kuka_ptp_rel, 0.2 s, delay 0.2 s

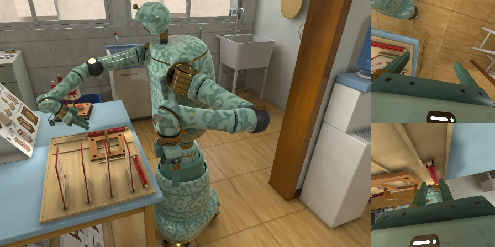R joints 94 5 -119 42 -95 131 -15, 480 -113 80, -71 -1 -70, 0 -100 1, 30. L joints 119 122 -102 134 129 -123 55, 239 486 176, 1 -1 -100, 0 100 -1, 110. Torso joints 270. Base. Camera 441 1112 717, -33 -81 -48, -93 37 2

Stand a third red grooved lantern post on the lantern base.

R: PTP_REL {A1 -2.46, A2 -2.09, A3 -1.07, A4 -4.90, A5 -0.36, A6 0.09, A7 -2.60}
